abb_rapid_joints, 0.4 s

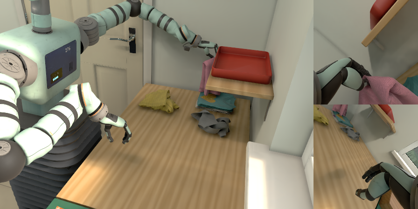R joints 58 63 -59 144 69 -99 101, 380 -127 152, 0 0 -100, 94 35 0, 30, tips 13 18 104, 18 61 105, 3 61 105. L joints 87 94 -97 89 35 -19 87, 623 506 243, 46 6 -89, -88 -12 -47, 0, tips 8 -38 102, 18 -44 105, 1 -48 106. Torso joints 227. Base. Camera 707 -765 723, -25 82 -52, 95 30 2
T_ROB_R: MoveAbsJ [58.1,62.9,-58.7,144.2,69.0,-98.6,101.3], vmax, fine, tool0;
T_ROB_R: g_MoveTo 30.0;
T_ROB_R: Set_thumb [12.6,18.1,104.3];
T_ROB_R: Set_index [18.0,60.7,105.2];
T_ROB_R: Set_middle [3.5,60.7,105.4];
T_ROB_L: MoveAbsJ [86.8,93.5,-97.5,88.9,34.8,-18.6,87.0], vmax, fine, tool0;
T_ROB_L: g_MoveTo 0.0;
T_ROB_L: Set_thumb [7.5,-37.8,101.6];
T_ROB_L: Set_index [18.0,-43.6,104.7];
T_ROB_L: Set_middle [1.3,-48.3,105.7];
Set_torso [227.3];
Set_base [0.0,0.0,0.0];

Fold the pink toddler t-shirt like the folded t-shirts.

T_ROB_R: MoveAbsJ [58.1,62.9,-58.7,144.3,69.0,-98.7,101.3], vmax, fine, tool0;
T_ROB_R: Set_thumb [12.5,18.6,104.3];
T_ROB_R: Set_index [18.0,60.1,105.1];
T_ROB_R: Set_middle [3.5,60.2,105.3];
T_ROB_L: MoveAbsJ [79.5,84.7,-88.3,78.1,25.0,-19.1,94.4], vmax, fine, tool0;
T_ROB_L: Set_thumb [15.8,-60.5,89.6];
T_ROB_L: Set_index [16.1,-26.4,95.7];
T_ROB_L: Set_middle [3.6,-37.2,100.0];
